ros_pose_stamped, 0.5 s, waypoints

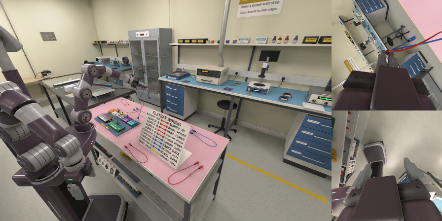R 309 -273 217, 0 0 -100, 0 -100 0, 94. L 459 592 371, 84 25 -49, -54 39 -74, 12. Base. Camera 676 -645 773, -2 88 -47, 100 1 -3
right_pose: {position: {x: 0.3094, y: -0.2727, z: 0.2170}, orientation: {x: 1.000, y: 0.000, z: 0.000, w: 0.000}}
right_gripper: {position: 0.0940}
left_pose: {position: {x: 0.4594, y: 0.5920, z: 0.3712}, orientation: {x: -0.522, y: 0.686, z: -0.181, w: 0.474}}
left_gripper: {position: 0.0115}
base: {forward: 0.0000, left: 0.0000, turn_left: 0.000}

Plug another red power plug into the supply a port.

right_pose: {position: {x: 0.3101, y: -0.2725, z: 0.2168}, orientation: {x: 1.000, y: 0.000, z: -0.001, w: 0.000}}
left_pose: {position: {x: 0.4988, y: 0.5896, z: 0.3638}, orientation: {x: -0.447, y: 0.729, z: -0.162, w: 0.493}}
left_gripper: {position: 0.0003}
base: {forward: 0.0001, left: -0.0001, turn_left: 0.000}
